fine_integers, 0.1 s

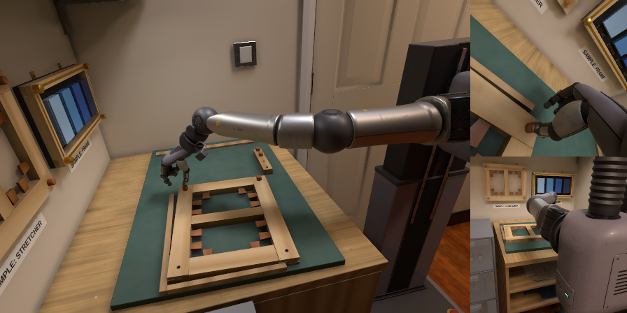R -120 -789 60, -1 -4 -100, -23 -97 4, 18, tips 13 18 105, 13 60 105, 5 37 62, -8 34 55. Base. Camera 514 -708 449, -88 13 -46, 18 98 -8
-11973,-78898,6026,30830,-3550,-74,1753,1271,1817,10472,1296,6010,10506,498,3650,6197,-838,3406,5528,0,0,0

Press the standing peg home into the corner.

-11967,-78869,5806,30844,-3554,-71,1760,1314,1783,10443,1291,5965,10503,499,3665,6205,-837,3418,5491,7,9,0
